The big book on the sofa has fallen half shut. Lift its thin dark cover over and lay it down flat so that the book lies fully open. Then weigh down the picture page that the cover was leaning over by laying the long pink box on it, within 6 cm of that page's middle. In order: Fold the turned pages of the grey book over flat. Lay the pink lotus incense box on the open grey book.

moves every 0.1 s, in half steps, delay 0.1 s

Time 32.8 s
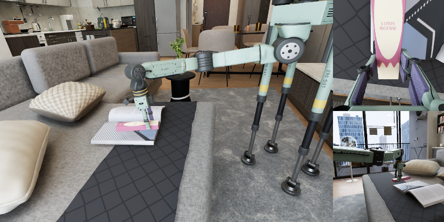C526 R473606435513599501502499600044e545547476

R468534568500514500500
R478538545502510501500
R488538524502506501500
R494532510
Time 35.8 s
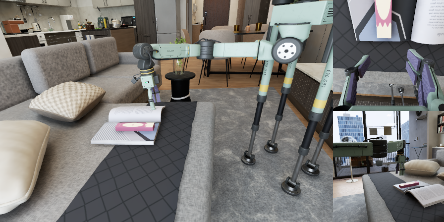C526 R482587449512599501512498599075e550535496

R500500500
hold
hold
hold
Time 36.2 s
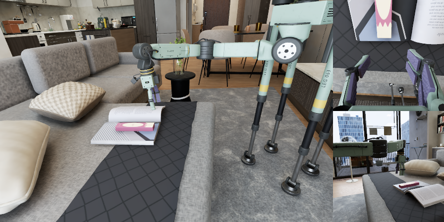C526 R482587449513599501512498599075e550535496

hold
hold
hold
hold
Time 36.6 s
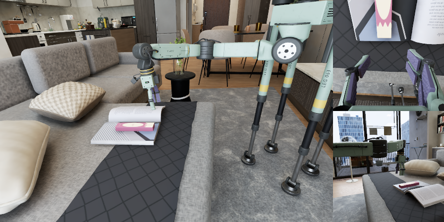C526 R482587449513599501512498599075e550535496

done
